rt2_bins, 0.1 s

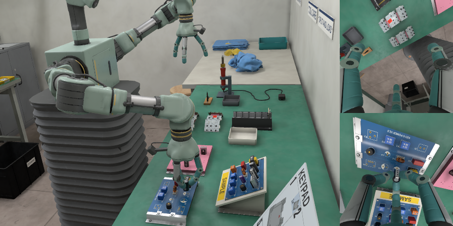R 525 -402 65, 0 0 -100, 25 97 0, 15, tips 0 -15 147, 13 8 146, -15 8 146. L 417 212 311, 0 0 -100, 0 -100 0, 142, tips 0 82 147, 71 -41 147, -71 -41 147. Base. Camera 753 -1245 637, -27 89 -37, 96 26 -8

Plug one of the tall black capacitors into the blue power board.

0 128 128 127 128 128 130 255 128 128 128 128 128 128 128 128 128 128 128 128 128 128 128 0 128 128 128 128 128 128 128 128 128 128 128 128
